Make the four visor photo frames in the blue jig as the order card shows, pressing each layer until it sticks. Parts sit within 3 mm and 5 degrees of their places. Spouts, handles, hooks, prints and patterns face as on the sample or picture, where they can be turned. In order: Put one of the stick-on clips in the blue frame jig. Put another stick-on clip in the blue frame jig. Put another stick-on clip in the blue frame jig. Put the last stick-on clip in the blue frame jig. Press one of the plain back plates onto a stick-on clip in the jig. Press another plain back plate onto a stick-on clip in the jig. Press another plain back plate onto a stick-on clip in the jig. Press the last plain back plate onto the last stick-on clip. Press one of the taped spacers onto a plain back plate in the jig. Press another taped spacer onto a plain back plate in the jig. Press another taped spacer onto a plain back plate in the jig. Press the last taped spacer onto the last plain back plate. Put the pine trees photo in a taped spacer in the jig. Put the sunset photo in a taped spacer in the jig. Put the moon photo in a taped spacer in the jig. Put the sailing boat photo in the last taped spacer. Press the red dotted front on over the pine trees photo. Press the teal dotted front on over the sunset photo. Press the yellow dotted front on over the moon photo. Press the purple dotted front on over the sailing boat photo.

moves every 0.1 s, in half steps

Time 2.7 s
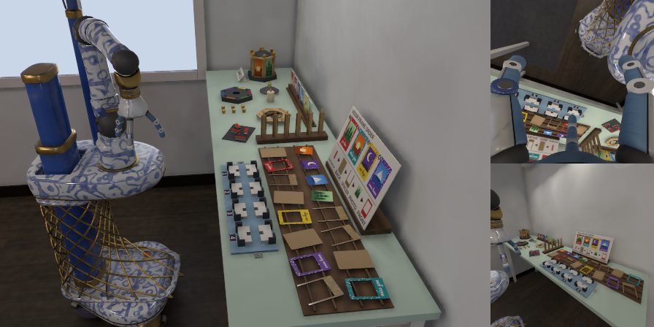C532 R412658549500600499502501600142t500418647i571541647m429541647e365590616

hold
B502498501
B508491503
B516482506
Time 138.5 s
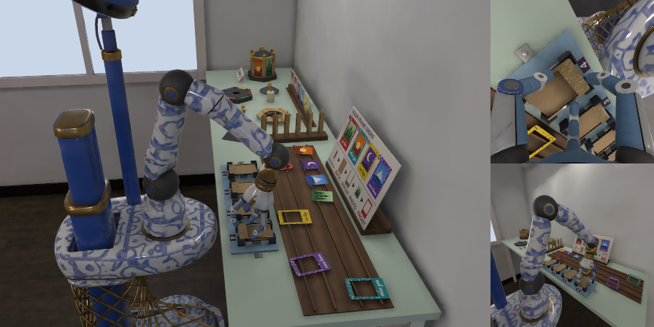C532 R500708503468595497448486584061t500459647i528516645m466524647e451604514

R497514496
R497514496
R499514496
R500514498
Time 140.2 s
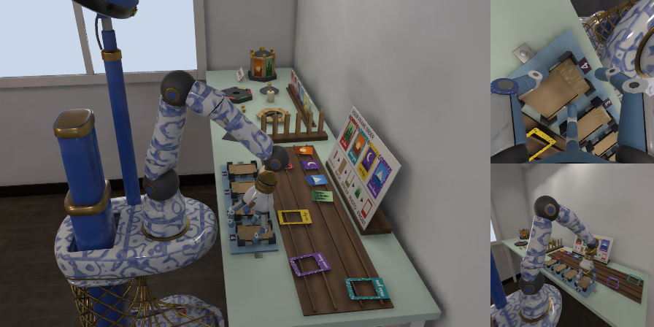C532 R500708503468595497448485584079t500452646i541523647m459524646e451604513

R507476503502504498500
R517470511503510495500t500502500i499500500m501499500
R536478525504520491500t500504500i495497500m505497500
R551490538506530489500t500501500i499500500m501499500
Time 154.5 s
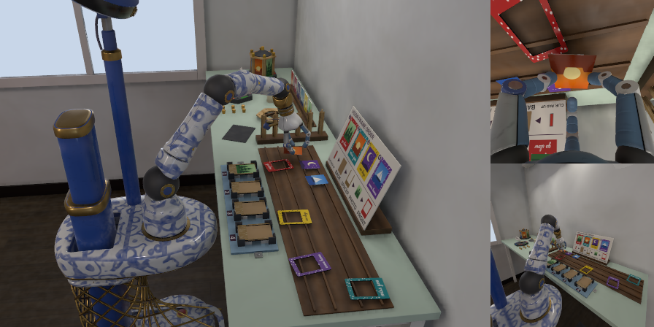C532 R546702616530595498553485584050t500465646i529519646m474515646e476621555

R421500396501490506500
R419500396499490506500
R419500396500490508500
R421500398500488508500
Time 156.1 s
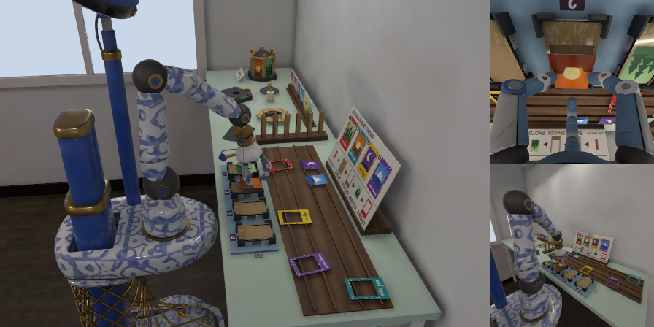C532 R506705566521598503537490592050t500465646i529519646m474515646e431601526

hold
R499502494
R499506494498498500500
R499510494
R497512496
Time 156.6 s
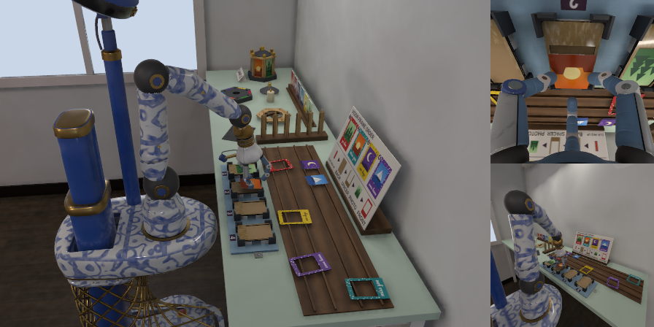C532 R507706566520598502536491593050t500465646i529519646m474515646e432601527

R497512495
R497510495
R499506494
R499504494
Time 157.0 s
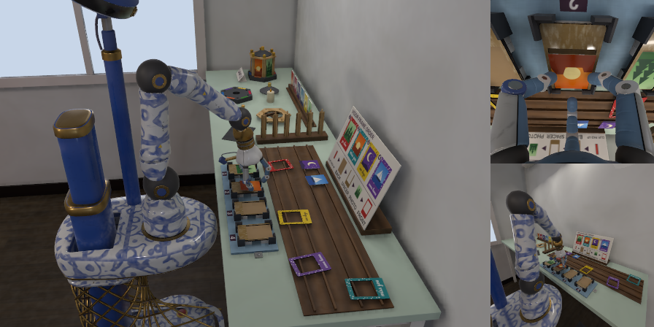C532 R506709566520598502536491593050t500465646i529519646m474515646e433601527

Rt500501500i499498500m498501500
Rt500497500i503500500m494503500
Rt500495501i505501501m492505501
Ri506502501m493504501
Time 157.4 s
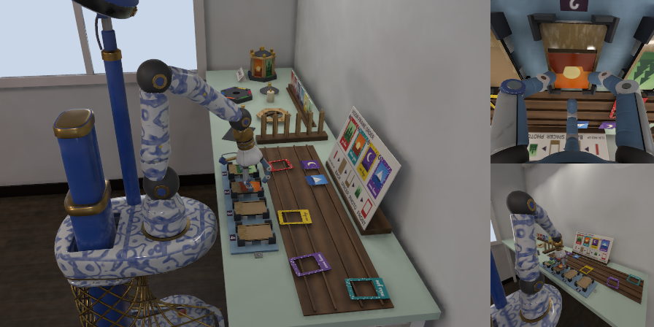C532 R506709566520598502536491593056t500463646i531518646m470517646e433601527

Rt500497500i504502500
hold
Ri503501500
Ri503501500
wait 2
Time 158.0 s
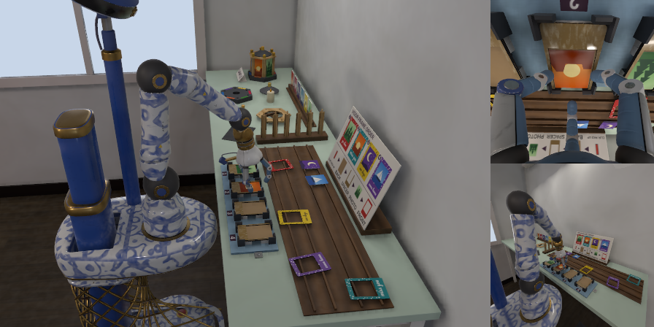C532 R506709566520598502536491593064t500460646i535520646m466520647e433601527

R497494496i502501501
R500484498
R507474503i500500501
R519470512502500500500t500497500i501501500m497502500
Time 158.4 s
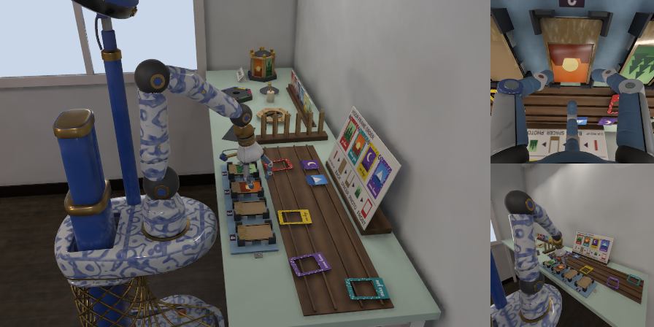C532 R508705567521598502536491593065t500460646i536521647m466520647e432601527

R541480528502502498500t500494500i504502499m495503500
R562490544501502496500m495503500
R585498562501502494500
R597500574502502491500i501501500
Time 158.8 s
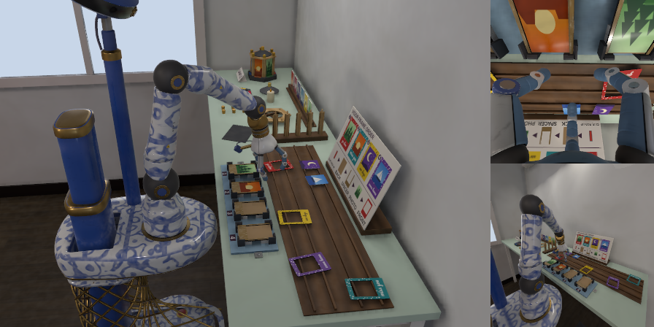C532 R522702578523597502537489592075t500454646i540523646m461523647e444602530

R603502581502502491500
R605500582502502491500
R607500582502502489500
R604502578502502489500
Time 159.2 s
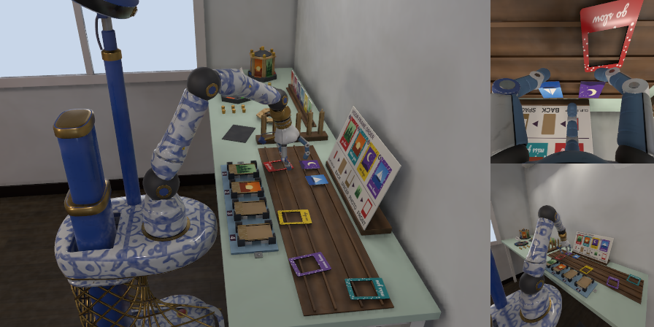C532 R545702596528596502539486591076t500454646i540523646m460523647e466610538

R590504569502502491500
R574508558502502491500
R551514540
R532520524
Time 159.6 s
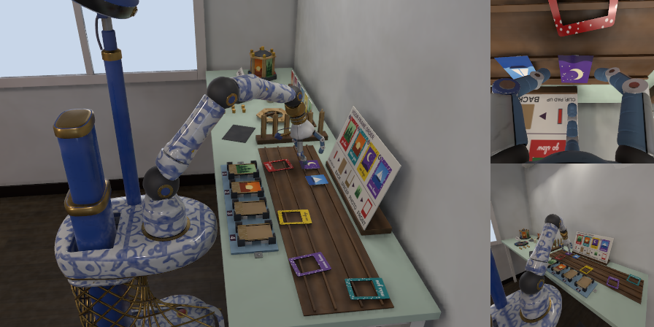C532 R559704607531595502539485591076t500454646i540523646m460523647e479620547

R514520507501500496500
R502514500
hold
hold
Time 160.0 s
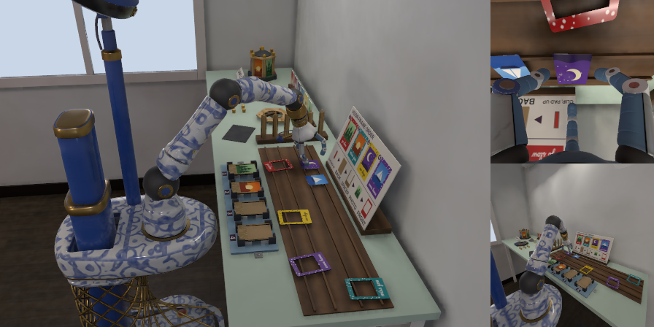C532 R560707608533594502539484591076t500454646i540523646m460523647e481622549

R497502496
hold
hold
hold
R499504496e524526517
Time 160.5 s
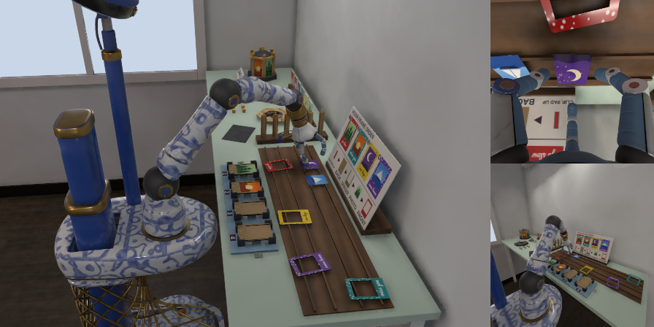C532 R560707608533594502539484591076t500454646i540523646m460523647e481622549

R499508496
R503518495502502500500
R505522497
R504520497
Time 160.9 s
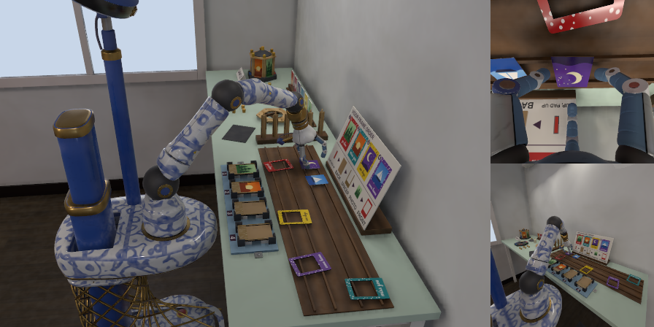C532 R562710608533594503540483590076t500454646i540523646m460523647e482623549

R501514496
R497506496
hold
hold
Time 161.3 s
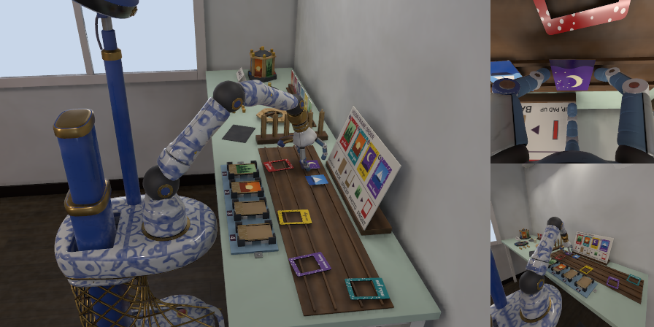C532 R562712608533594503540483590076t500454646i540523646m460523647e483624549

Rt500503500i498499500m503499500
Rt500508500i493496500m507496500
Rt500512500i490494500m510494500
Rt500512500i490494500m510494500
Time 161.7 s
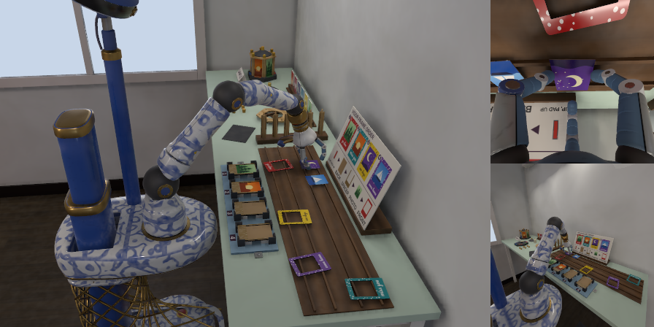C532 R562712608533594503540483590059t500463646i533519647m468519647e483624549

Rt500502500i497498500m503498500
Rt500504499i494496498m506497498
Ri495497499
hold
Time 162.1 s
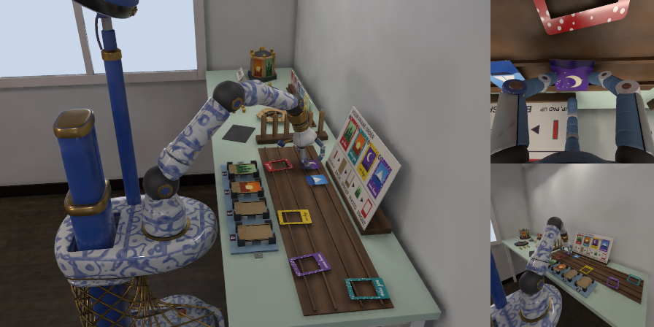C532 R562712608533594503540483590050t500466646i529519646m474515645e483624549

hold
R497492496
R497482495
R491466488500500502500
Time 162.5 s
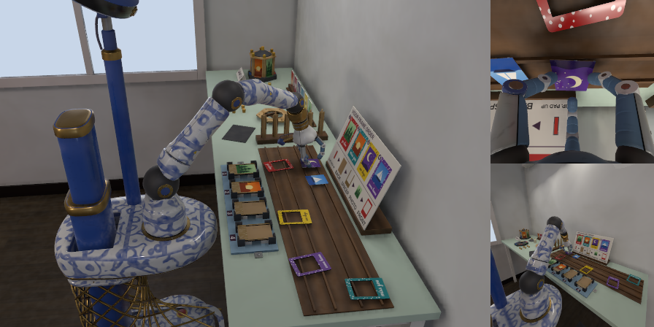C532 R562709608533594503540483590049t500466646i529519646m475515645e483623549

R483456475
R466462454
R452474435498500502500
R437488415499498504500
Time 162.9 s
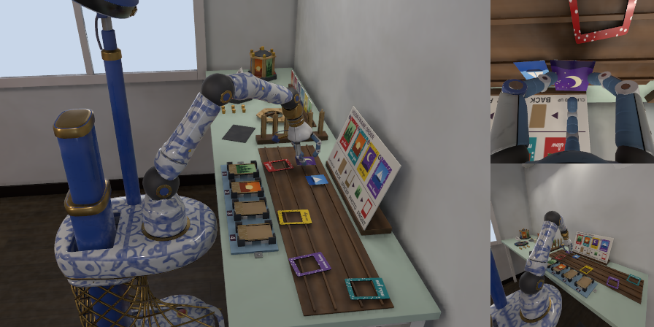C532 R554702598532595502540484590049t500466646i529519646m475515645e476616543

R428496403499498506500
R422500394499498506500
R422500392500498508500
R422502392500498508500
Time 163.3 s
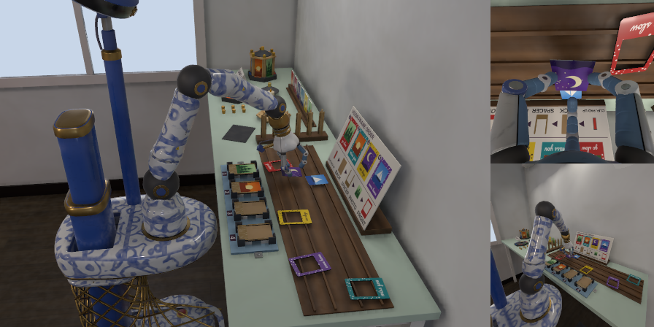C532 R539702577529596503539486591049t500466646i529519646m475515645e460606532

R422502392499498506500
R420500390499498506500
R420500390500498508500
R422500392498498509500
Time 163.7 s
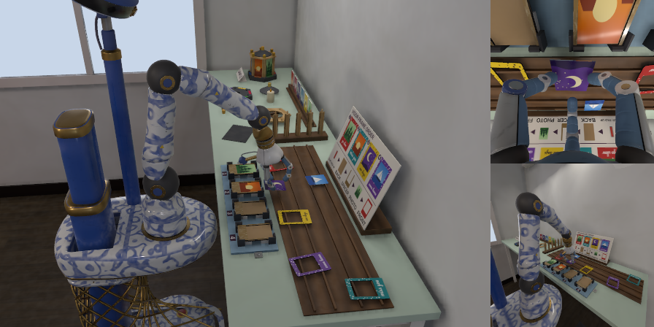C532 R523702555525597503538487592049t500466646i529519646m475515645e440601526

R425502395497498507500
R431502406499498506500
R442504420499498506500
R459510443
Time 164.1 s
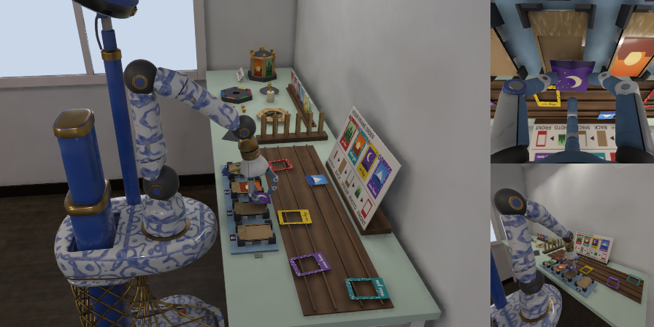C532 R510703538523597503537489592049t500466646i529519646m475515645e425601526

R474514463
R488512480498500502500
R496510489
R499506494498500502500
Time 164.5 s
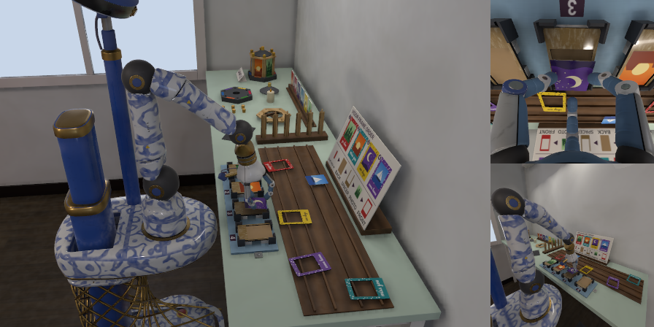C532 R508705535521598502537490592049t500466646i529519646m475515645e423601526

R497504495
hold
hold
R497502495500498500500
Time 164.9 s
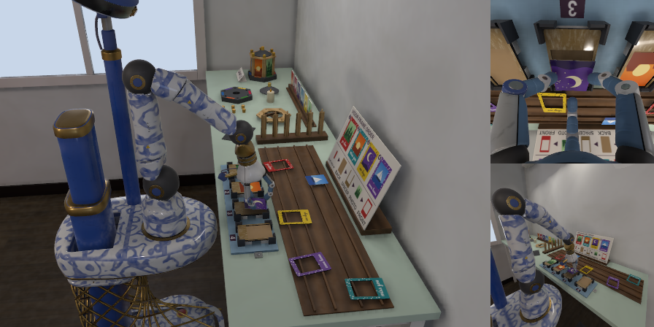C532 R508705535521598502537490592049t500466646i529519646m475515645e424601526

R497506495502496500500
R497510495502496500500
R497512496
R497512496
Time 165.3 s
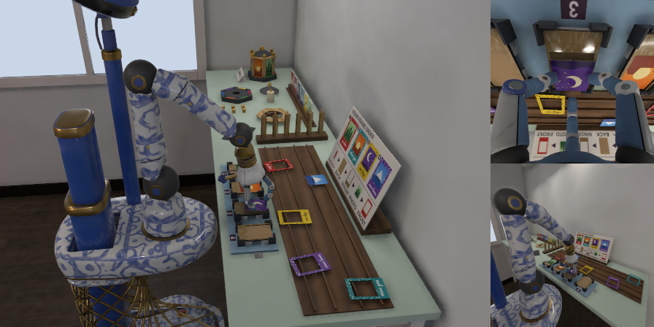C532 R508707535521598503535490593049t500466646i529519646m475515645e425601525

R497512495
hold
R499506494
Rt500501500i500497499m498501501
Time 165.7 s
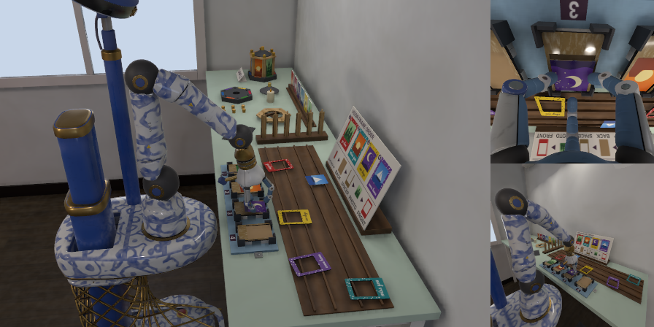C532 R508708535521598503535490593049t500466646i529519646m475515645e426601525

Rt500497500i503499500m494503501
Rt500495500i506501500m491505501
Rt500494500m492504501
hold
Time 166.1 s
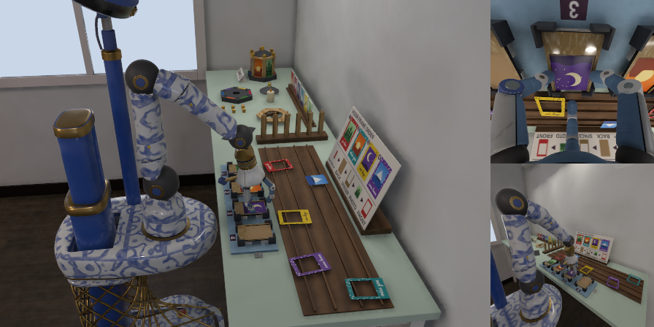C532 R508708535521598503535490593062t500461646i534519646m467519646e426601525

Rt500499500
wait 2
R497494495
R497486496
R505478503
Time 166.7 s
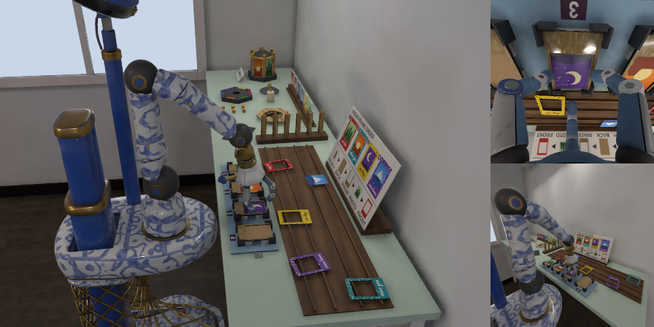C532 R508707535521598503535490593064t500460646i534520646m465520646e425601525

R517474511502500498500t500497500i503502500m497502500
R536480525501500496500t500494500i505503500m495503500
R553490538501500494500i505503500
R571498555500498492500
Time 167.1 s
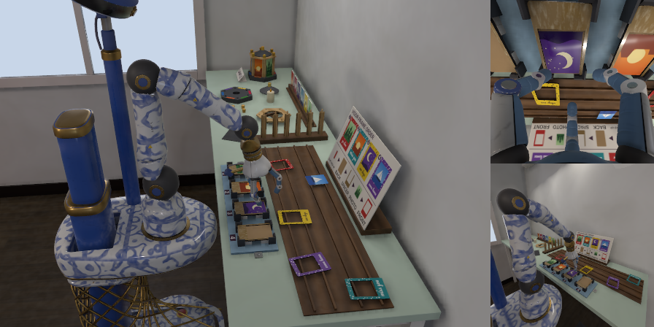C532 R515703541524597503535489593072t500455646i538522646m462522646e428601526

R581500565502498489500
R588502569503500487500
R590502571503500487500
R591500573503498487500
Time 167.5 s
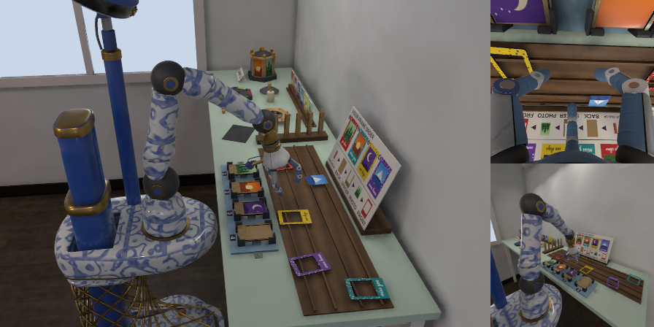C532 R533703556531595504534485593075t500454646i540523646m461523646e445602526

R589500573503498487500
R590502571503500487500
R588502569503500487500
R578502561501498487500
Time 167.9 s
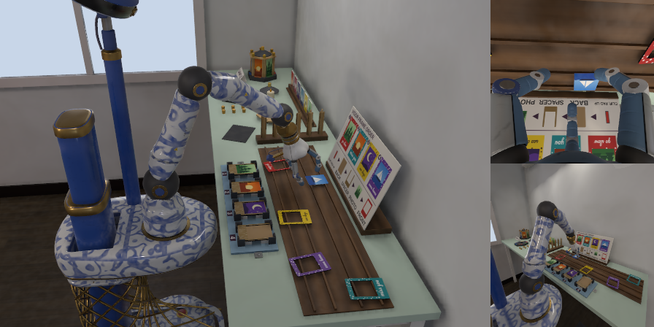C532 R553703572538592506532481593075t500454646i540523646m461523646e463607530

R564506550502498489500
R544512534502500491500
R526518519
R512518508
